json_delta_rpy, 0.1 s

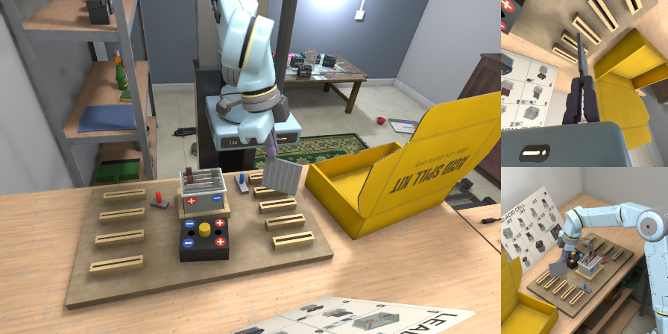R 585 -67 197, 19 28 -94, -83 56 0, 4. Camera 1003 -245 513, -74 24 -63, 25 97 8

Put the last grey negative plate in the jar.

{"arm": {"position": {"x": -1.3, "y": -3.9, "z": 7.3}, "rotation": {"roll": -0.4, "pitch": 0.3, "yaw": -10.0}, "grip": 0.00}}
